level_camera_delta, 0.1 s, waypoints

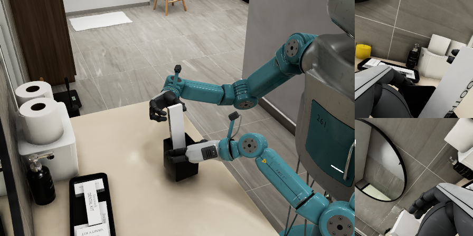R -22 606 930, 48 -14 -87, -87 2 -49, 51, tips 15 12 125, 22 77 126, 4 78 126. L 9 703 871, -48 52 71, 84 4 54, 78, tips 15 -1 125, 20 -98 127, 4 -91 126. Camera 812, -1 56 83, 100 1 0

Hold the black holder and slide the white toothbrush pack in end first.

R500499500500500500523t500490500i500514499m500513500 L500509499500500499485t502466498i499516503m501512498
